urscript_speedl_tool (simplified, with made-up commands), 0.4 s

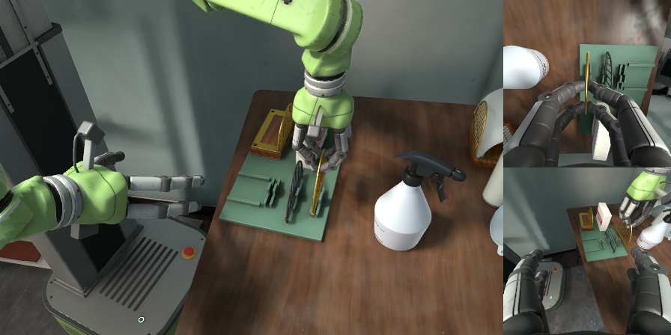R -169 461 435, 45 56 70, 87 -10 -48, 126, tips 18 -74 147, 18 74 147, -18 74 147, -18 -74 147. L 91 543 550, 2 100 -2, -95 3 30, 0, tips 19 4 147, 18 -7 147, -18 -7 146, -18 4 147. Camera 674, -4 71 70, 100 6 0

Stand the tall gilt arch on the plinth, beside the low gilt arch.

right: speedl(in_tool([0.001, -0.001, 0.000, 0.00, 0.00, 0.00]), a=5)
right: rq_move(0)
right: set_thumb([0.000, 0.000, 0.000])
right: set_index([0.000, 0.000, 0.000])
right: set_middle([0.000, 0.000, 0.000])
right: set_ring([0.000, 0.000, 0.000])
left: speedl(in_tool([-0.061, 0.062, -0.173, 0.43, 0.17, 0.03]), a=5)
left: rq_move(255)
left: set_thumb([0.000, -0.021, -0.014])
left: set_index([0.000, 0.029, -0.022])
left: set_middle([0.000, 0.027, -0.021])
left: set_ring([0.000, -0.029, -0.022])
